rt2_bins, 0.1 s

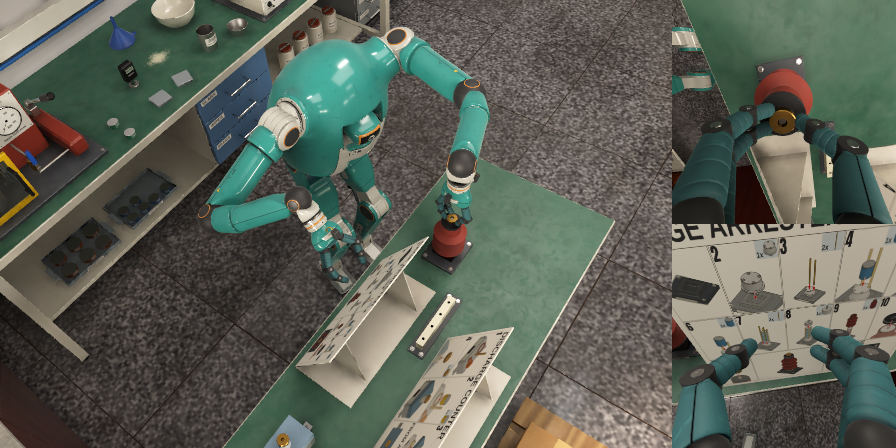R 494 -366 195, 76 7 -65, 10 -100 1, 59, tips 0 -39 145, 12 38 147, -12 37 146. L 563 -45 184, -1 1 -100, 100 -4 -1, 22, tips 0 20 146, 12 -18 147, -12 -20 146. Base. Camera 1122 -833 1531, -47 33 -82, 66 75 -8

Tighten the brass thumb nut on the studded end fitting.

0 128 128 128 128 128 128 134 128 128 128 128 128 128 128 128 128 128 128 128 128 128 128 200 128 130 128 128 126 128 128 127 128 128 128 128
